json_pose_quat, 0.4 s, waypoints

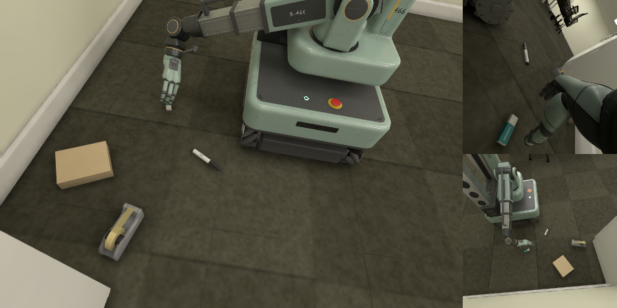R 123 -545 98, 15 -33 -93, 95 31 4, 86, tips 15 -4 124, 21 97 125, 4 97 125, -12 98 121. Camera 874 -290 822, -58 3 -82, -12 99 12
{"arm": {"position": [0.123, -0.545, 0.098], "rotation": [0.160, 0.578, 0.795, -0.089], "gripper": 0.086, "thumb": [0.015, -0.004, 0.124], "index": [0.021, 0.097, 0.125], "middle": [0.004, 0.097, 0.125], "ring": [-0.012, 0.098, 0.121]}}

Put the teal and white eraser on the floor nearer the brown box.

{"arm": {"position": [0.092, -0.546, 0.060], "rotation": [0.131, 0.572, 0.807, -0.070], "index": [0.021, 0.098, 0.125], "middle": [0.004, 0.098, 0.125]}}
